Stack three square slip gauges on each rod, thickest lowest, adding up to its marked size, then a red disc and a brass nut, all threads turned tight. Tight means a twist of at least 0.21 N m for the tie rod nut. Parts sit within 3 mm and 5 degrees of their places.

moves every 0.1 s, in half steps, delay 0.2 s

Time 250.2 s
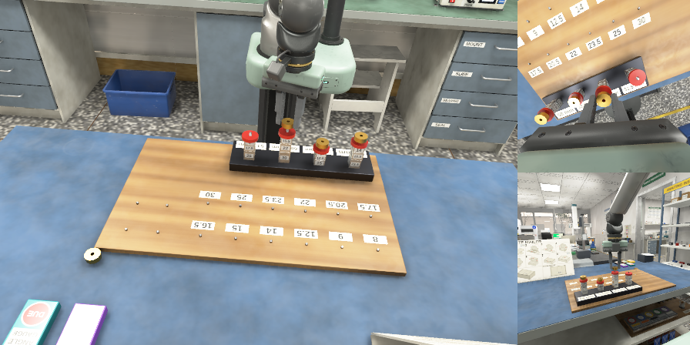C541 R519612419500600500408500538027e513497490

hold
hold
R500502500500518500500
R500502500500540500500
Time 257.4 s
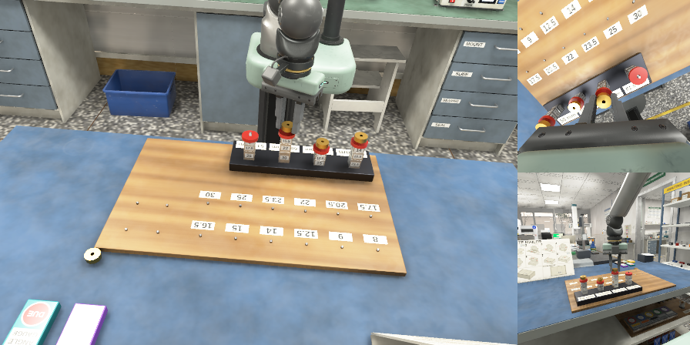C541 R519615419500600500412500548025e512498488

R500500500500582500500
R500500500500600500500
R500500500500606500500
R500500500500608500500
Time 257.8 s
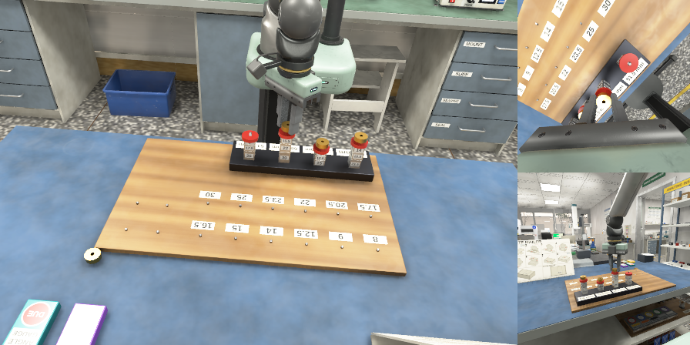C541 R519615419500600500446500584025e516497488

R500500500500608500500
R500500500500608500500
R500500500500608500500
R500500500500608500500
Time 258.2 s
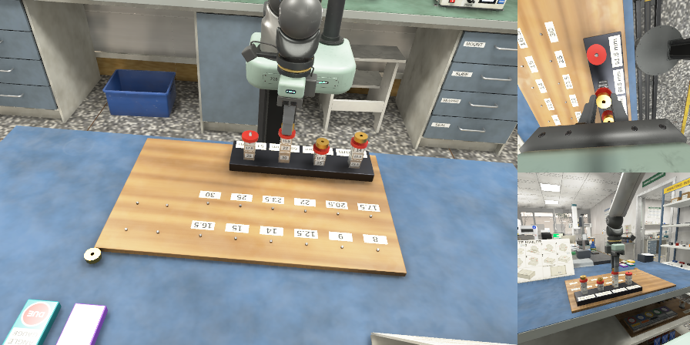C541 R519615419500600500526500597025e521497488

R500500500500608500500
R500500500500608500500
R500500500500608500500
R499500498500608500500e531504497
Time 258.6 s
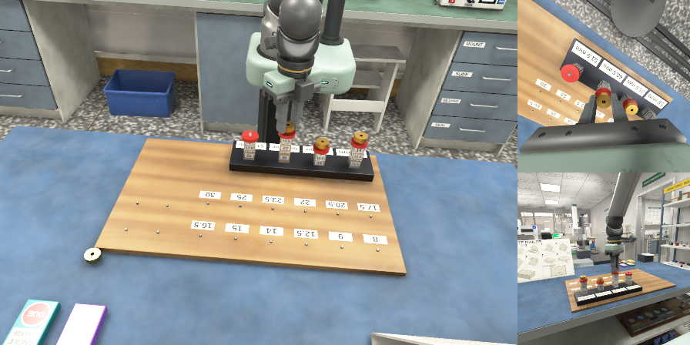C541 R519615419500600500589500547025e526497488

R499500498500608500500
R499500498500608500500
R499500498500608500500
R499500498500608500500
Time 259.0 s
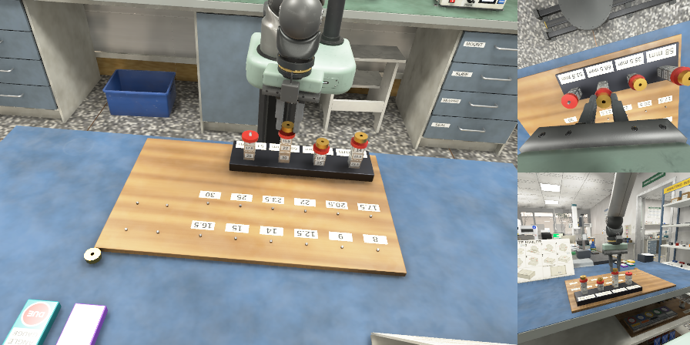C541 R519615419500600500594500466025e533498487

R497500499500610500500
R497500499500608500500
R497500499500608500500
R498500501500608500500
